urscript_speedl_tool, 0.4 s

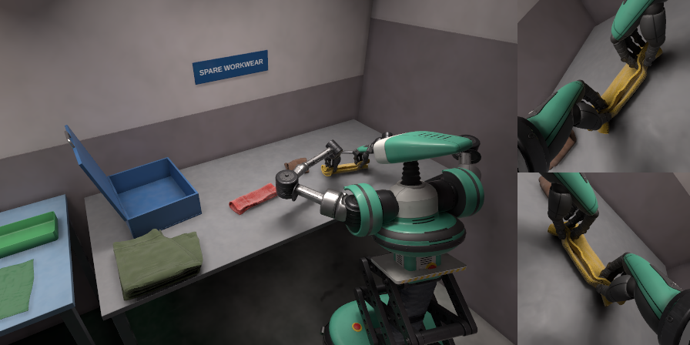R 491 960 1506, -5 100 6, -60 -8 79, 2, tips 16 40 124, 22 59 126, 4 56 125, -12 51 122, -28 53 109. L 356 962 1483, 1 100 8, -22 8 -97, 2, tips 16 -38 125, 19 -55 126, 5 -54 126, -13 -48 122, -28 -49 110. Base. Camera 1003, -2 55 84, 100 4 0

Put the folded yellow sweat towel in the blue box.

speedl(in_tool([-0.020, 0.047, -0.072, 0.09, 0.00, 0.00]), a=5) # right
rq_move(255) # right
set_thumb([0.000, 0.000, 0.000]) # right
set_index([0.000, 0.000, 0.000]) # right
set_middle([0.000, 0.000, 0.000]) # right
set_ring([0.000, 0.000, 0.000]) # right
set_little([0.000, 0.000, 0.000]) # right
speedl(in_tool([-0.020, -0.048, -0.070, -0.09, 0.01, 0.01]), a=5) # left
rq_move(255) # left
set_thumb([0.000, 0.000, 0.000]) # left
set_index([0.000, 0.000, 0.000]) # left
set_middle([0.000, 0.000, 0.000]) # left
set_ring([0.000, 0.000, 0.000]) # left
set_little([0.000, 0.000, 0.000]) # left
set_base([0.000, 0.000, 0.000])
